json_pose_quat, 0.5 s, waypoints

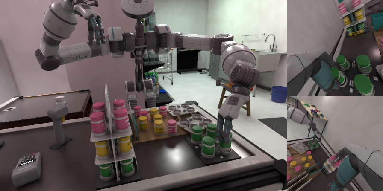R 599 -302 488, 0 0 -100, 91 41 0, 119, tips 21 -14 152, 30 130 154, 6 130 155. L 922 175 86, 0 -1 -100, -62 79 -1, 38, tips 20 -29 153, 30 -87 154, 5 -87 155. Camera 1427 -241 469, -93 17 -31, 20 98 -7
{"right": {"position": [0.599, -0.302, 0.488], "rotation": [0.000, 0.542, 0.840, -0.001], "gripper": 0.119, "thumb": [0.021, -0.014, 0.152], "index": [0.030, 0.130, 0.154], "middle": [0.006, 0.130, 0.155]}, "left": {"position": [0.922, 0.175, 0.086], "rotation": [0.001, 0.327, -0.945, 0.005], "gripper": 0.038, "thumb": [0.020, -0.029, 0.153], "index": [0.030, -0.087, 0.154], "middle": [0.005, -0.087, 0.155]}}

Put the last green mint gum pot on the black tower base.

{"right": {"position": [0.599, -0.301, 0.488], "rotation": [-0.002, 0.546, 0.837, -0.001]}, "left": {"position": [0.922, 0.175, 0.070], "rotation": [0.001, 0.325, -0.946, 0.008], "gripper": 0.024, "thumb": [0.020, -0.041, 0.150], "index": [0.030, -0.080, 0.153], "middle": [0.006, -0.082, 0.153]}}
